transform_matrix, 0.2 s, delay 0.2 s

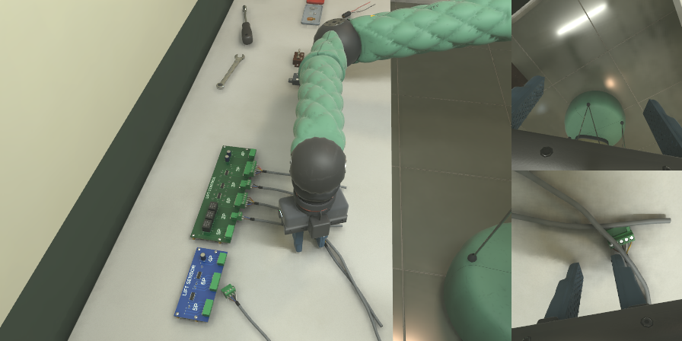R 820 -250 823, 0 0 -100, -94 35 0, 33. L 733 155 993, 0 0 -100, 0 -100 0, 110. Camera 1154 99 1532, -36 -58 -73, -83 55 -2
right matrix: -0.352 -0.936 -0.003 0.820 -0.936 0.352 0.001 -0.250 0.000 0.003 -1.000 0.823; gripper: 0.033
left matrix: 1.000 0.000 -0.002 0.733 0.000 -1.000 0.002 0.155 -0.002 -0.002 -1.000 0.993; gripper: 0.110

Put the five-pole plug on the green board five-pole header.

right matrix: -0.352 -0.936 -0.004 0.802 -0.936 0.352 0.002 -0.243 0.000 0.004 -1.000 0.818
left matrix: 1.000 -0.001 -0.004 0.733 -0.001 -1.000 0.003 0.155 -0.004 -0.003 -1.000 0.993
